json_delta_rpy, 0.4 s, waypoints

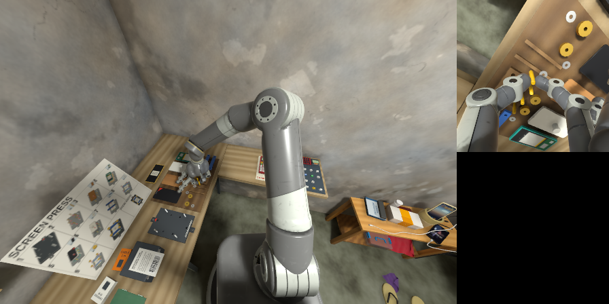R 484 298 81, -3 10 -99, -32 94 10, 4, tips 0 -15 176, 30 113 166, 0 13 178, -30 111 168. Base. Camera 19 152 832, 67 -3 -74, -5 -100 0

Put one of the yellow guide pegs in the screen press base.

{"arm": {"position": {"x": -76.1, "y": 70.2, "z": 7.0}, "rotation": {"roll": -0.1, "pitch": 0.2, "yaw": -0.6}, "grip": 0.00, "thumb": {"thumb_x": 0.0, "thumb_y": 3.5, "thumb_z": -1.1}, "index": {"index_x": 0.0, "index_y": -3.2, "index_z": 2.1}, "middle": {"middle_x": 0.0, "middle_y": -5.8, "middle_z": -2.0}, "ring": {"ring_x": 0.0, "ring_y": 5.5, "ring_z": -4.6}}}
